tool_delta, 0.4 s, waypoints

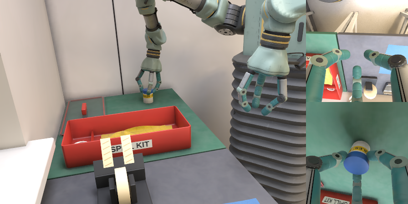R -48 381 1121, -21 97 -15, 90 13 -42, 39, tips 0 -28 146, 24 14 146, -23 14 146. L 241 265 610, -16 99 4, 66 14 -74, 30, tips 0 23 147, 20 -11 146, -20 -11 146. Base. Camera 435, -2 36 93, 100 7 0

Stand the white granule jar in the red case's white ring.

R486492441500500500485t500522490i472484484m527484484 L500500500500500500501t500501500i500499500m499500500 B500500500
